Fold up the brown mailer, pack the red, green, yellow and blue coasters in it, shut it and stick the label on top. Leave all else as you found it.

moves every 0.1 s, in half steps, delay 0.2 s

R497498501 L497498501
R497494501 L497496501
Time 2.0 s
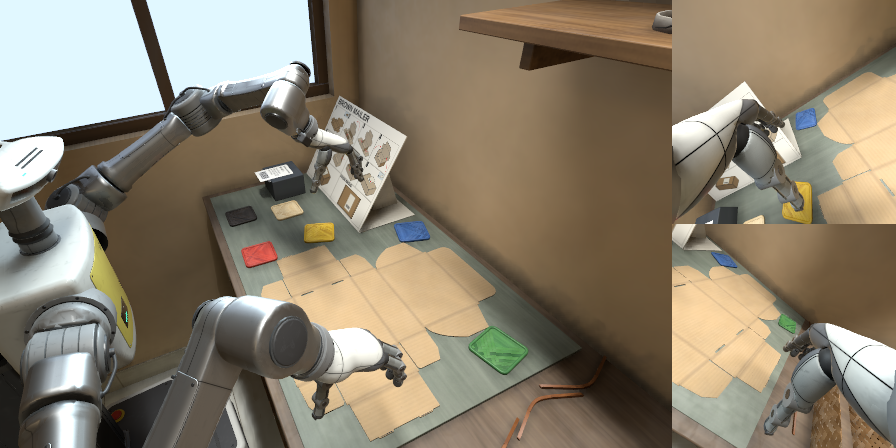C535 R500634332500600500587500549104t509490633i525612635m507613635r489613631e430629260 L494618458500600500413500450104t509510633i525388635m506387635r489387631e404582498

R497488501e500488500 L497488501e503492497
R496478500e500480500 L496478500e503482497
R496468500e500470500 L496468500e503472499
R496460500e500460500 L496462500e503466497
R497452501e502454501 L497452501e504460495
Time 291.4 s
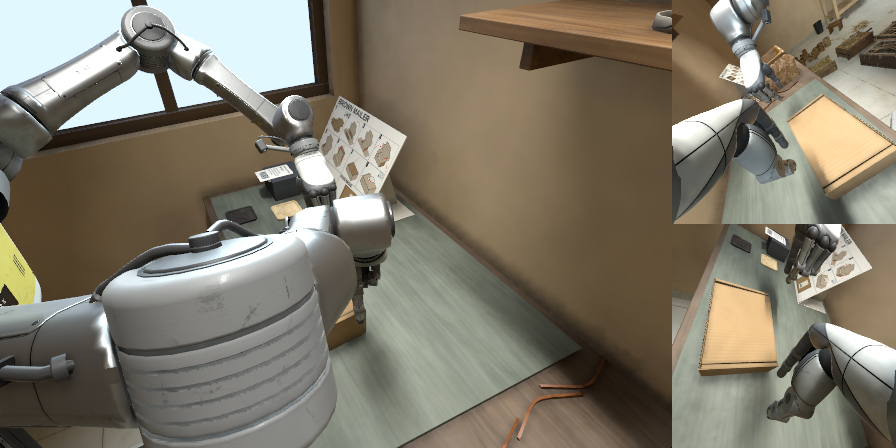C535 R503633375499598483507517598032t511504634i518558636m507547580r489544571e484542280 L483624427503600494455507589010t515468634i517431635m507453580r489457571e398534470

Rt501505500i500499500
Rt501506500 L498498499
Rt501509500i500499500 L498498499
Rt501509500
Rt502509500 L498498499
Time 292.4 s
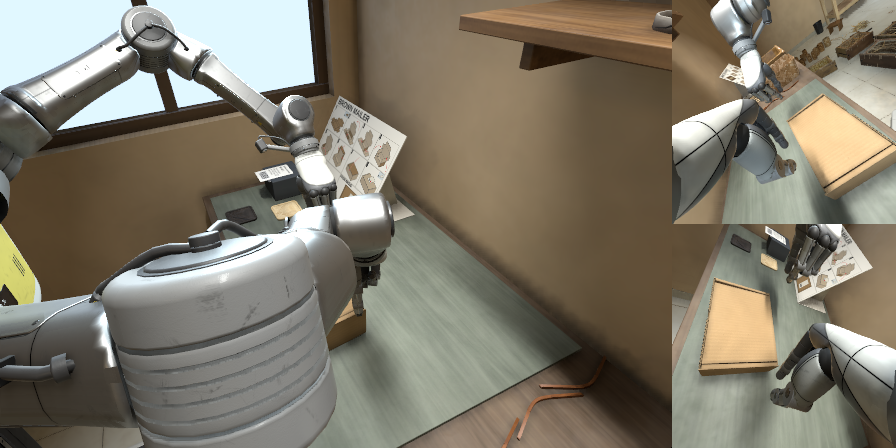C535 R503633375499598482507518598010t514525634i518555635m507547580r489544571e484542280 L483624427503600493455507589010t515468634i517431635m507453580r489457571e398534470

Rt501506500 L493502495486498497500
Rt501506500 L491502496478496496500e486538525
Rt501505500 L489502502469492492500e477546532
Rt501505500 L488502508463488490500e466556538
Rt501505500 L487500518458484486500e455570545
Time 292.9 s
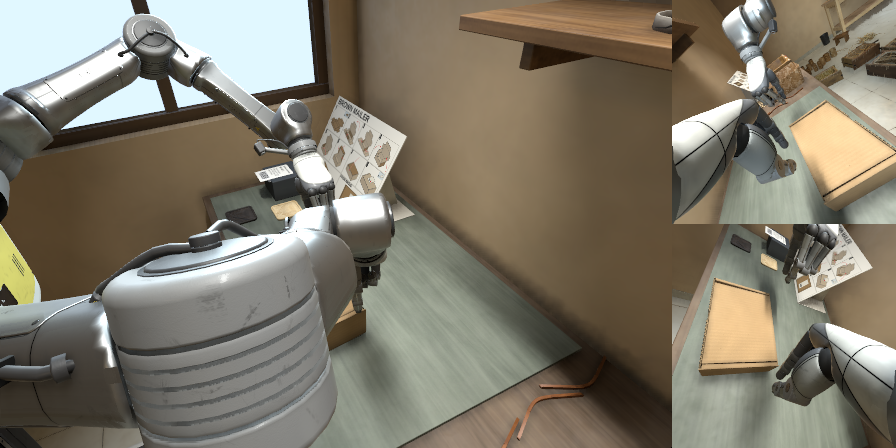C535 R503633375499598483507518598000t516535634i518555635m507547580r489544571e484542281 L482624426506598482454519587010t515468634i517431635m507453580r489457571e396539473

Rt501505500 L485496533455480483500e441574548
Rt501505500 L484496554452472480500e430582548
Rt501505500 L480496576454464476500e418580546
Rt501505500 L471500598459458474500e400574543
Rt500503499i500496499 L461502620463450473500e394568537
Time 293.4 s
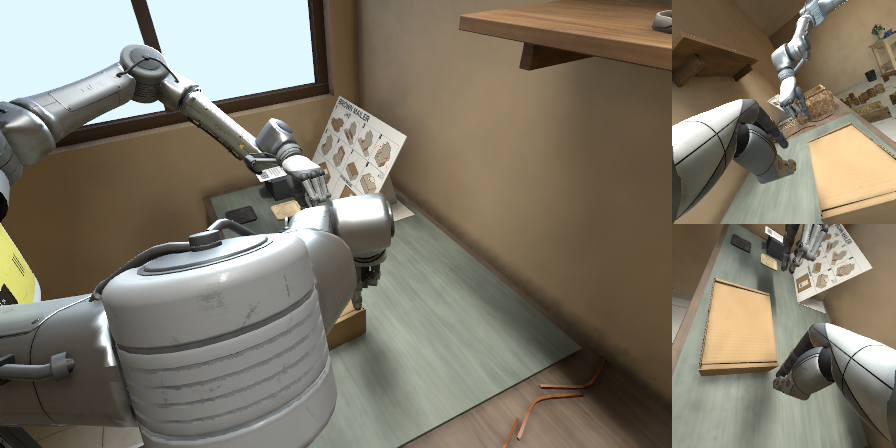C535 R503633375499598483507518598000t517541635i518555636m507547580r489544571e484542281 L480623434526582449445556562010t515468634i517431635m507453580r489457571e382554485

Rt500505498i501494498m500500498r500500498 L448508636469444475500e384560529
Rm500500497r500500497 L433512652476440478500e383544520
Rm500500496r500500497 L418520657486436482500
Rm500500497r500500497 L403520658492434486500
Rm500500497r500501497 L391526651498436493500
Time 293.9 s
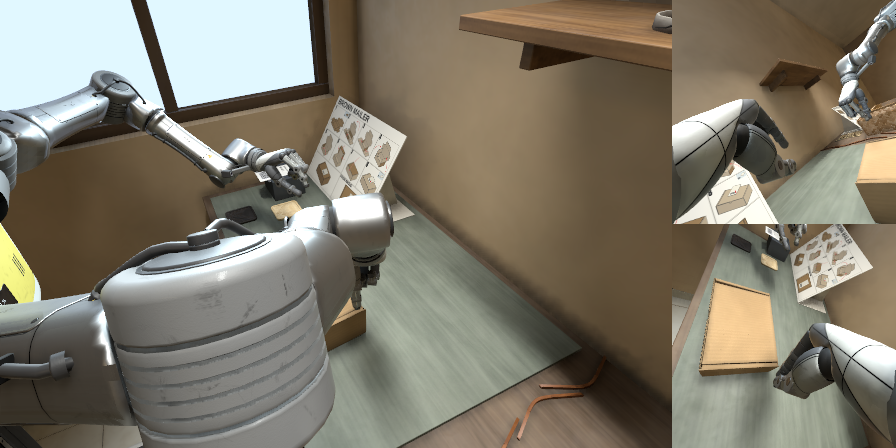C535 R503633375499598482507518598000t517542634i518555635m507547578r489544569e484542280 L469624469566557452442580515010t515468634i517431635m507453580r489457571e352569494

L384524640503438499500e398488493
L380520623507442505500e404484489
Rt501504499i501496499m500500499 L380518606511448511500e412474484
L384512591512452513500e434460483
L396514571511458515500e448466484
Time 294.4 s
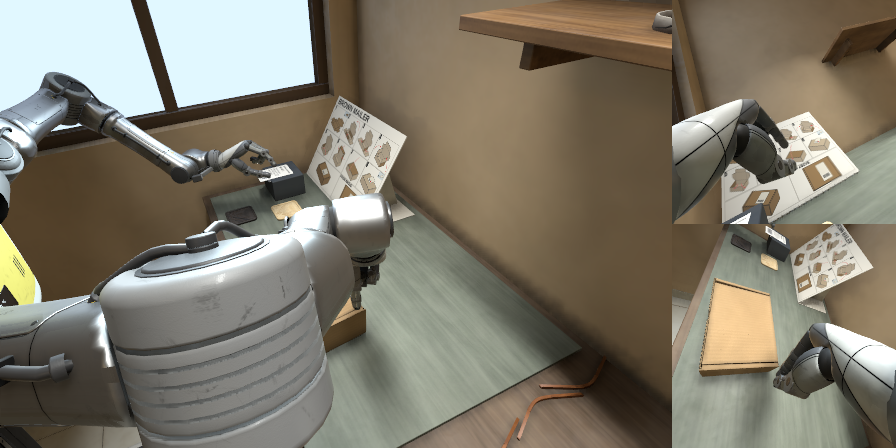C535 R503633375499598482507518598000t517542634i518555635m507547574r489545566e484543280 L440630509583555495445582484010t515468634i517431635m507453580r489457571e322568493

L410508556511466515500e454468485
L422504541510474514500e466468487
L437504530508478514500e476474489
L454500521506484511500
L470500510505490508500
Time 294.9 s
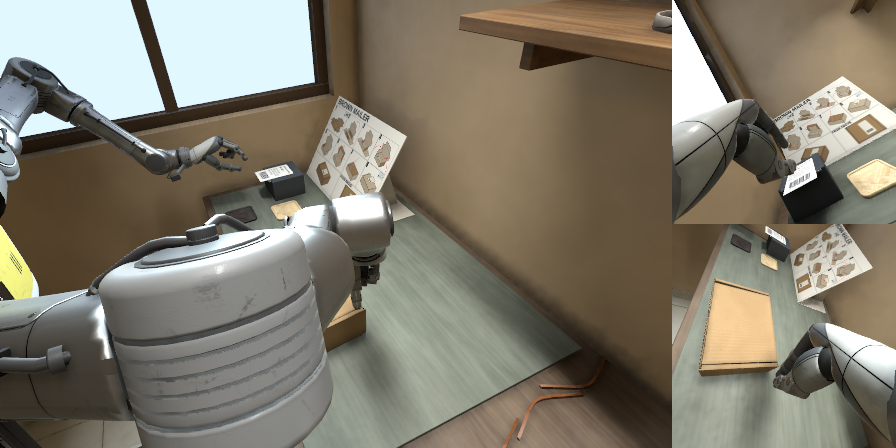C535 R503633375499598482507518598000t517542634i518555636m507547574r489545566e484542281 L415634526572564525442577473010t515468634i517431635m507453580r489457571e308558489

Rt501503499i501497499 L483498504502496505500
hold
Ri500497499
Rt501503499i499500500m500500501r500500501
Rm500500502r500500502
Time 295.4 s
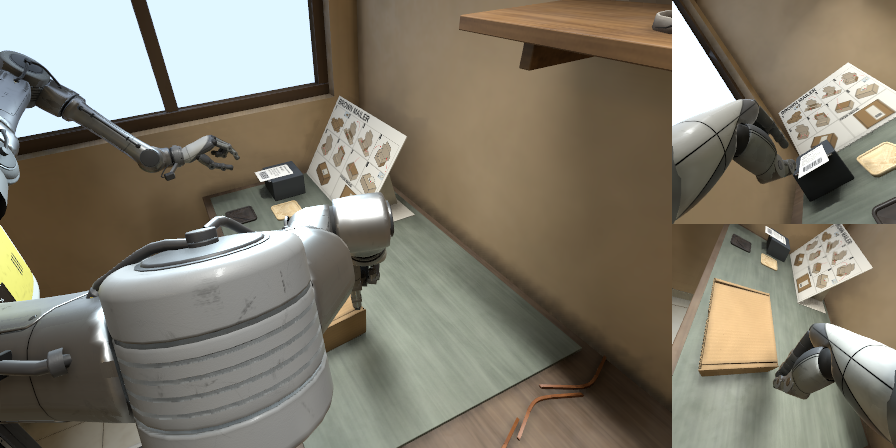C535 R503633375499598482507518598000t517541635i519554635m507547574r489545566e484542281 L410634529567567531439574472010t515468634i517431635m507453580r489457571e305554487

Rt501505498i500499499
Ri501497499r500499500
Rm500500499r500500499 L500496496
hold
Rr500501499 L500496496
Rm500500499r500500499
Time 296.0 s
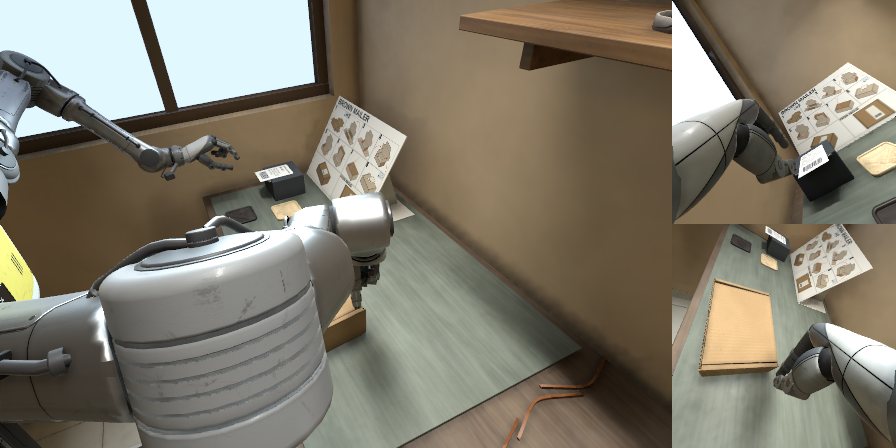C535 R503633375499598482507518598000t517543634i518556636m507547575r489544567e484542281 L410634529567567531439574472010t515468634i517431635m507453580r489457571e305554487

hold
L499500497
L507522498501500496500
L516546502504500491500
L522556504506500490500
L525550507506498490500
L527538508505498491500
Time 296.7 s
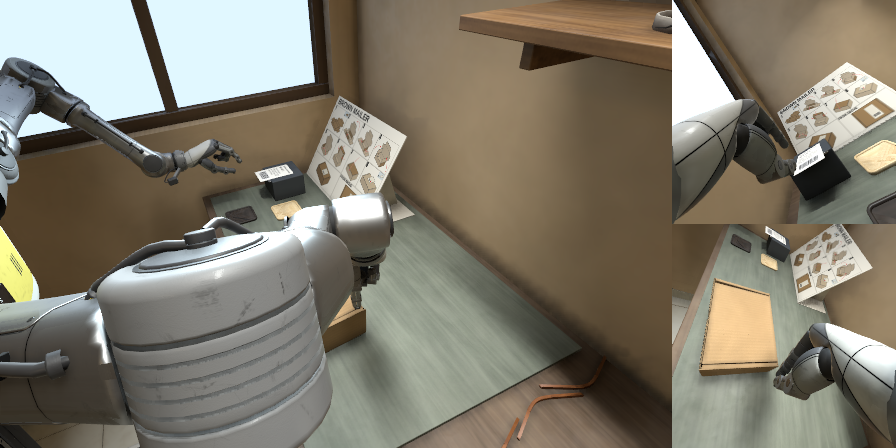C535 R503633375499598482507518598000t517543634i519556636m507547574r489544565e484542281 L412639529569565532442576473010t515468634i517431635m507453580r489457571e307560489

L529530509505500493500
L530522511502500494500
L532516512501500496500
L530506511
L526500510
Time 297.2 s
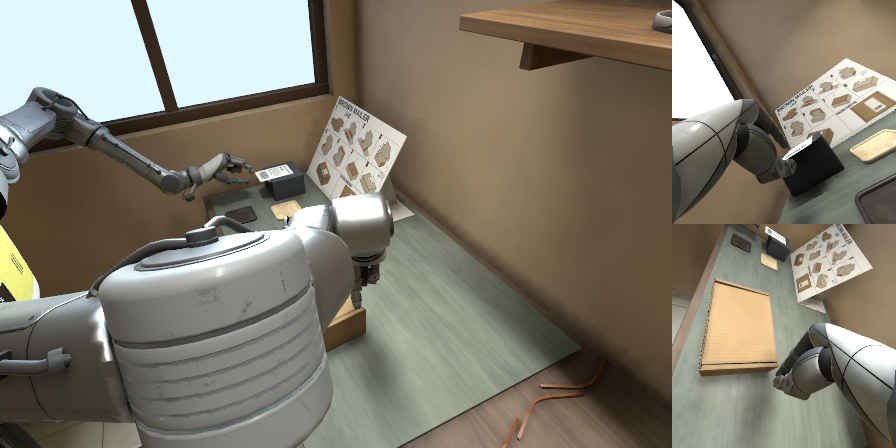C535 R503633375499598482507518598000t517543634i519556636m507547574r489544565e484542281 L420649532574558534447581475010t515468634i517431635m507453580r489457571e312577490

L524496509
L522498509
L513496505
L504496500
Rt501503499
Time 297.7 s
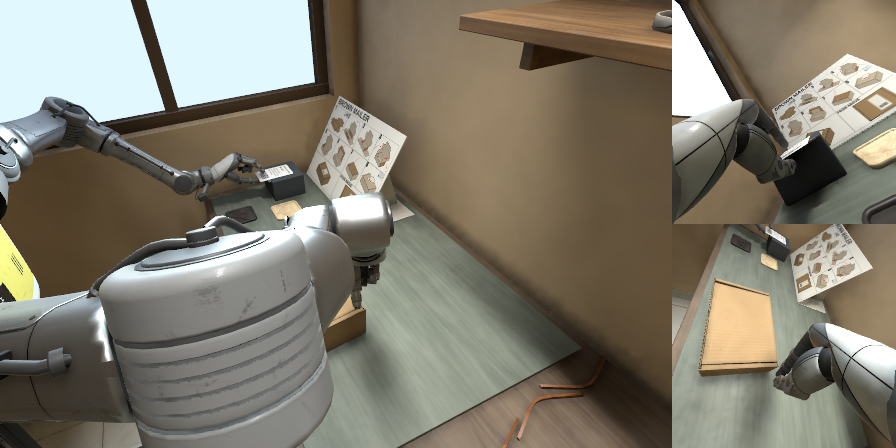C535 R503633375499598482507518598000t517543634i519556636m507547574r489544565e484542281 L427651536574558534448582476010t515468634i517431635m507453580r489457571e316583491

hold
Ri501497499 Lt500499500
Lt501495500i500503500
Li500504500
Lt501496500
Ri500497499 Lt500496500i500504500
Li500504500
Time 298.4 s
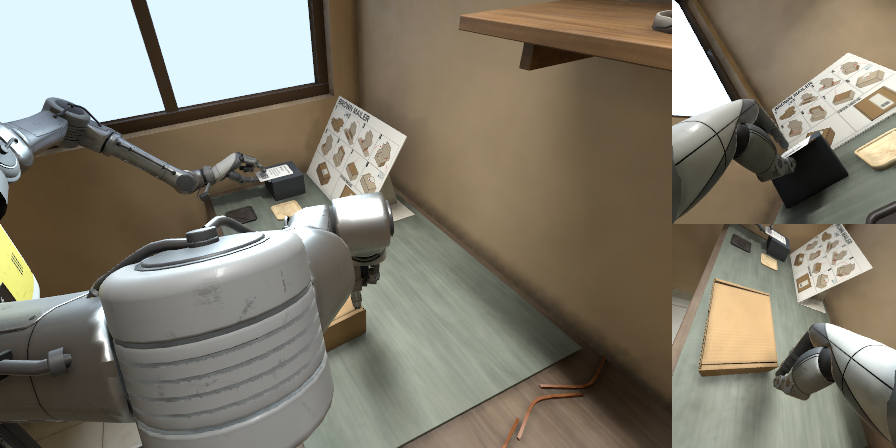C535 R503633375499598482507518598000t517543634i519555636m507547574r489544565e484542281 L428651536574558534448582476006t516465634i517433635m507453580r489457571e317583491

Lt500497500i500504500
Lt501496500i501504500
Li501504500
Lt501496500i501504500
Lt501496500i500503500
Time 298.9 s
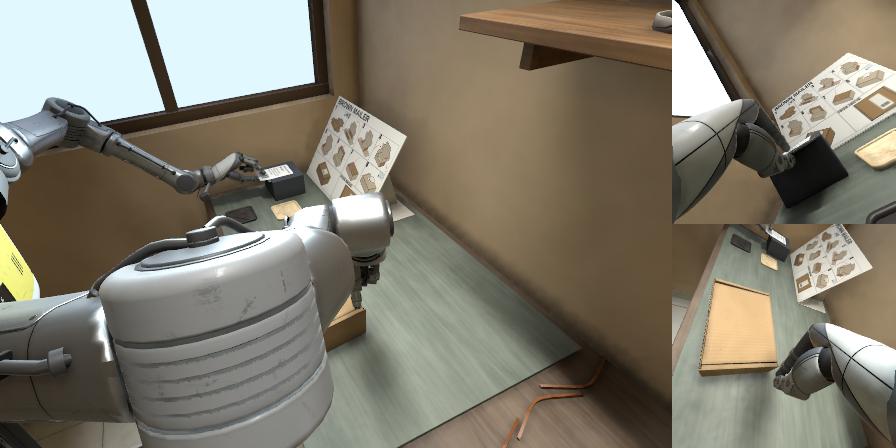C535 R503633375499598482507518598000t517543634i519555636m507547574r489544565e484542281 L428651536574558534448582476000t517460634i517439635m507453580r489457571e317583491

Lt500499499i500502499
Lt500494498i501508497m500500498r500500498
Lt501489496i502513495m500500496r500500497
Lt501487495i502514494r500500497
Lt501488496m500500497r500500497
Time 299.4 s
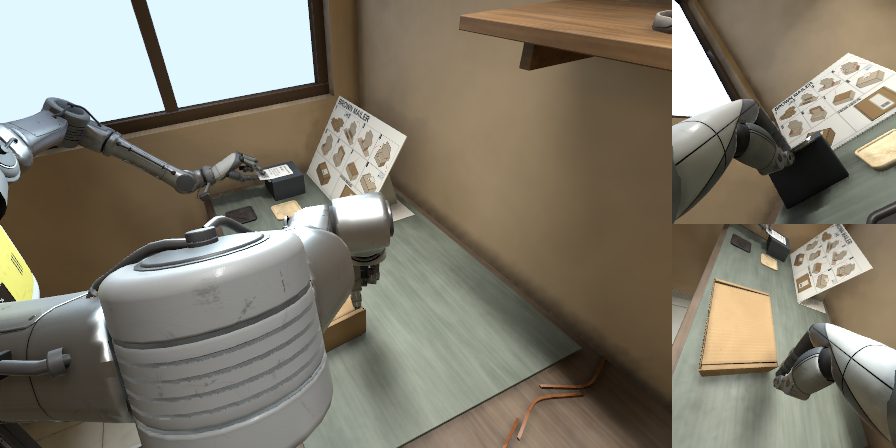C535 R503633375499598482507518598000t517543634i519555636m507547574r489544565e484542281 L428650536574558534448582476000t517457634i518441636m506453580r489457571e317583491

Ri500498499 Lt501488496i503514495m500500497r500500497
Lt500489496m500500497r500500497
Lt500489496m500500497r500500497
Lt500490496m500500497r500499497
Lt500490496m500500497r500499497
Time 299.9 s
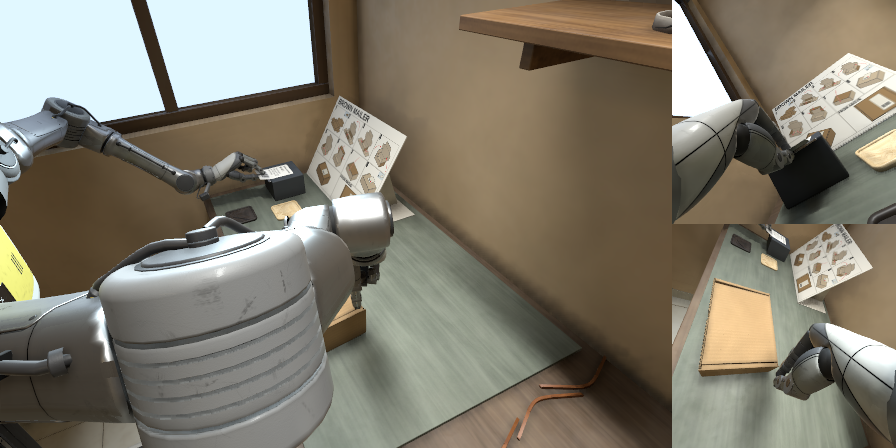C535 R503633375499598482507518598000t517543634i519556635m507547574r489544565e484542281 L428650536574557535448582476000t518455633i519441636m507453574r489457566e317583491

L498492495t500490496i501514494m500500497r500499497
L494486493t500490496m500500497r500499498
L486476491t500490496m500499497
L481464488t500490497r500498499
Ri500497499 L473446486501500496500t500490496
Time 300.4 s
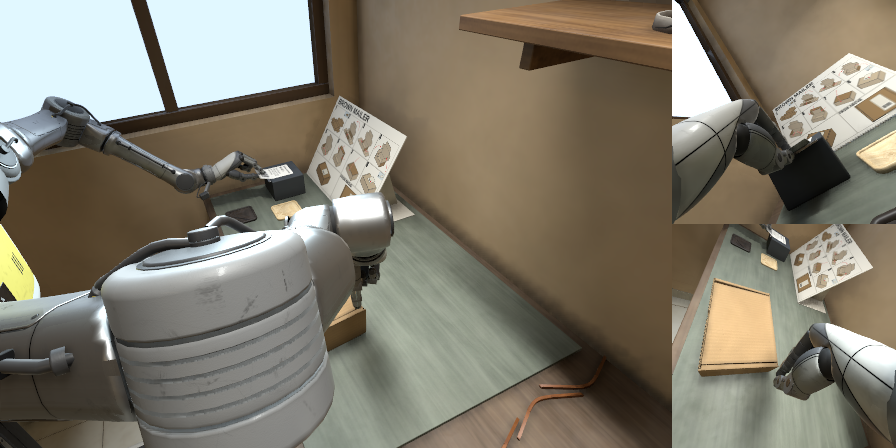C535 R503633375499598482507518598000t517543634i519556635m507547574r489544565e484542281 L428649536574557534448582476000t518455633i518442635m507453570r489455561e316582491

L469432482502500494500t500490496
L477432472502500494500t500490496
L494440459502500494500t500490496
L514456441502500494500t500490496
L532468427t500490496
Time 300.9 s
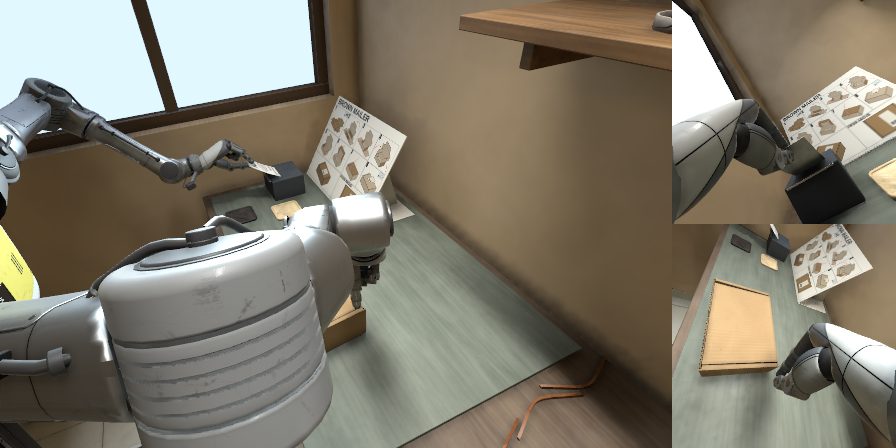C535 R503633375499598482507518598000t517543634i518556635m507547574r489544565e484542281 L421636532576555535450584476000t518455633i518443635m507451568r489453560e310569490

L545480416503498499500t500490496
L554484409t500490497e531518510
L557486406t500490497
L557484406500500500500t500490497
L555486406t500489496
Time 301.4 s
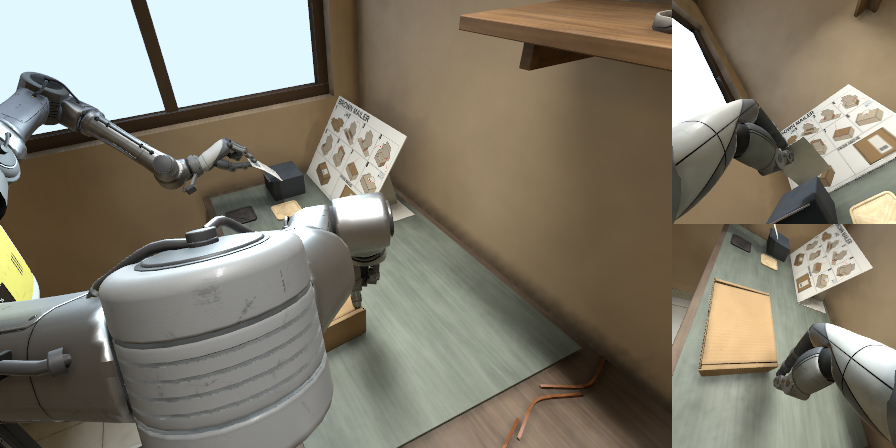C535 R503633375499598482507518598000t517543634i518556635m507547574r489544565e484542281 L430628513576552538453585477000t518455633i518444635m507451568r489453560e312567491

L554488405500498500500t500489496
L552488404t500489496
L550490403501500498500t500490496
L548490403501500498500t500490496
L544492401501498498500t500490496
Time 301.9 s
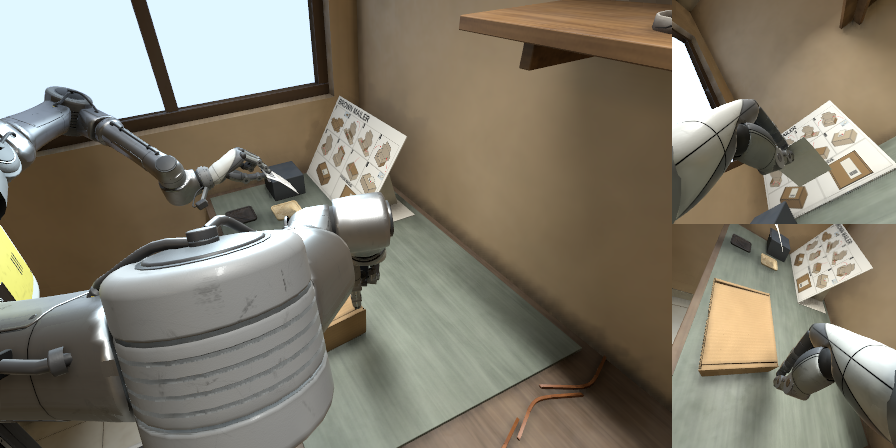C535 R503633375499598482507518598000t517543634i518556635m507547574r489544565e484542281 L445625488576552539453585476000t518455633i518443635m507451568r489453560e323577493

L544492401t500490496e581564490
L545492399t500489496e587560486
L545492399500498500500t499489496
L542492401t499490496
L539494399t499490496
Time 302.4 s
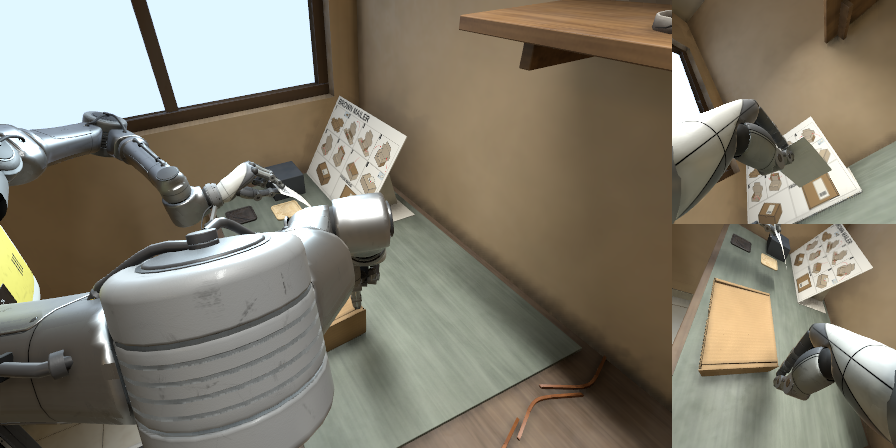C535 R503633375499598482507518598000t517543634i518556635m507547574r489544565e484542281 L458624463576551540455586476000t518455633i518444635m507451568r489453560e342594491

L535494398501498498500t499490496
L529496396t499489496
L523496395t499489496e587556441
L519496394501498498500t499489496e584552436
L517500393t499489496e582552426
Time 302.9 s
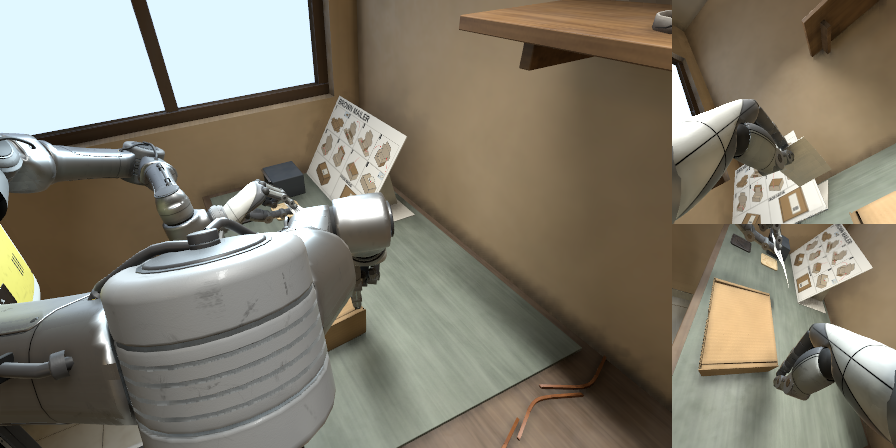C535 R503633375499598482507518598000t517543634i518556635m507547574r489544565e484542281 L468623436575551542456586475000t518455633i518444635m507451568r489453560e366611480

L517502393t499489496e564562415
L515508394t499489496e543578405
L510520401501498498500t499489496e517590395
L506530410t499489496e509576403
L501522442t499489496
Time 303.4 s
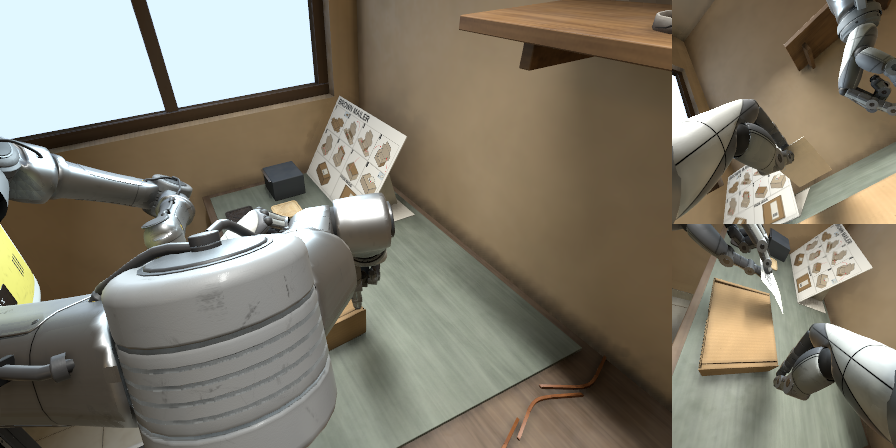C535 R503633375499598482507518598000t517543634i518556635m507547574r489544565e484542281 L473623408575551543456586475000t518455633i518444635m507451568r489453560e384628459

L498510478t499489496
Lt499489496
Lt499490496
Lt499490496
Lt499489496
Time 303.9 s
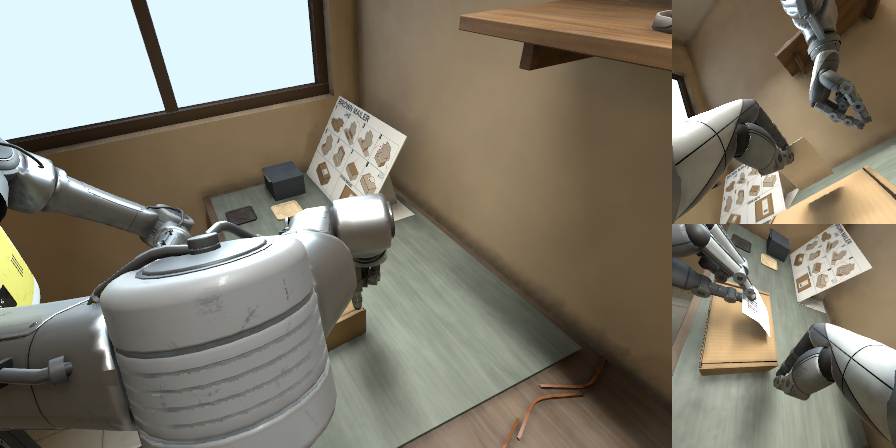C535 R503633374499598483507517598000t517543634i518556635m507547574r489544565e484542281 L474628395575550544457587475000t518455633i518444635m507451568r489453560e385638446

L497498501t499489496
L497500503t499489496
Lt499489496
Lt499489496
Lt499489496
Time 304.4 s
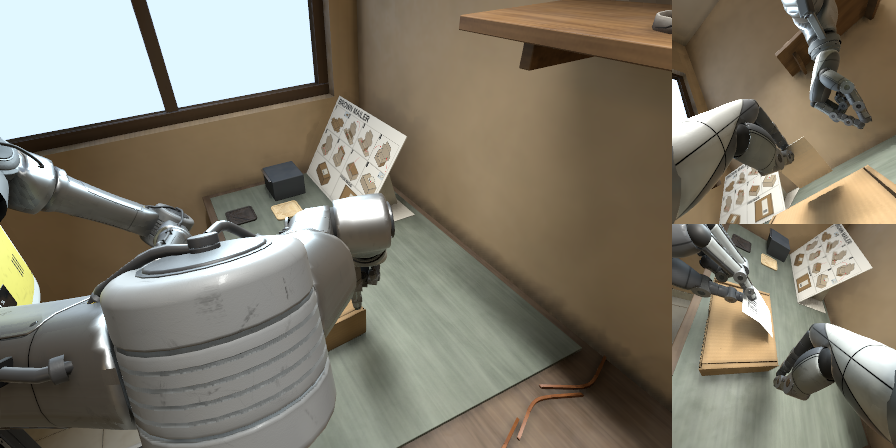C535 R503633374499598483507517598000t517543634i518556635m507547574r489544565e484542281 L474628396575550544457587475000t518455633i518444634m507451568r489453560e385638446

Lt499489496
R493502506 L497504501t499489496
R488508521 L499514502t499490496
R480514535 L497524501t498490496
R473518543 L494528500t498489496
R469518548500502500500 L487528495t498489496
